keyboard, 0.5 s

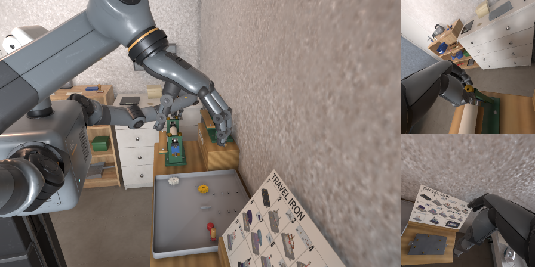R -16 186 404, -1 100 0, 98 1 -21, 96, tips 17 -13 122, 29 106 123, 6 107 125, -18 107 121. L -138 577 1419, 0 100 0, 72 0 -69, 16, tips 17 -32 123, 25 -63 124, 6 -64 124, -13 -40 63. Base. Camera 775, 0 44 90, 100 -1 0

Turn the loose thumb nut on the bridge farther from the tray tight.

L> d1 s1 e57 x15 ring 0 -1 -3
